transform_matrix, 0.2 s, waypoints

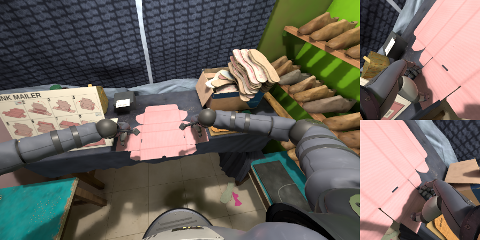R 535 -182 770, -8 -14 -99, 99 10 -10, 60, tips 15 9 124, 21 84 125, 4 84 125, -12 85 122, -27 87 109. L 549 199 771, -7 16 -99, -98 17 10, 61, tips 15 -9 124, 22 -85 125, 4 -84 125, -12 -85 122, -27 -87 109. Base. Head -10 50. Camera 126 -14 1375, 63 -11 -77, -17 -98 0
right matrix: -0.116 0.990 -0.082 0.535 0.985 0.104 -0.139 -0.182 -0.129 -0.097 -0.987 0.770; gripper: 0.060; thumb: 0.015 0.009 0.124; index: 0.021 0.084 0.125; middle: 0.004 0.084 0.125; ring: -0.012 0.085 0.122; little: -0.027 0.087 0.109
left matrix: -0.186 -0.980 -0.072 0.549 -0.972 0.173 0.156 0.199 -0.141 0.099 -0.985 0.771; gripper: 0.061; thumb: 0.015 -0.009 0.124; index: 0.022 -0.085 0.125; middle: 0.004 -0.084 0.125; ring: -0.012 -0.085 0.122; little: -0.027 -0.087 0.109
base: 0.000 0.000 0.000
head: -0.176 0.872

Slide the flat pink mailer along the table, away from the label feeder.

right matrix: -0.118 0.989 -0.088 0.527 0.985 0.105 -0.140 -0.180 -0.129 -0.103 -0.986 0.770; index: 0.022 0.083 0.125; middle: 0.004 0.085 0.125
left matrix: -0.187 -0.979 -0.078 0.542 -0.972 0.174 0.157 0.199 -0.140 0.105 -0.985 0.770; gripper: 0.060; index: 0.021 -0.083 0.125
